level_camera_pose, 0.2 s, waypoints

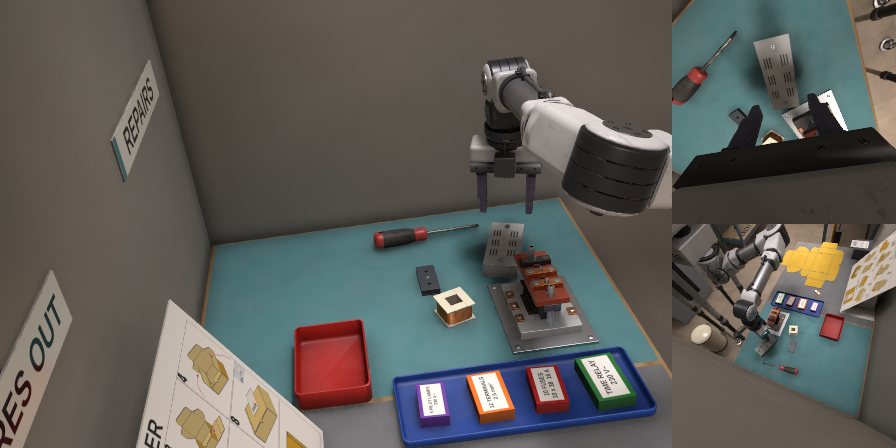R 204 667 1065, 0 100 1, 97 1 -26, 64. Base. Camera 785, -7 53 84, 99 13 0
R551667516500600501597501474064 B500500500

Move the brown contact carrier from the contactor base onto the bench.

R553662504500600501599500484064
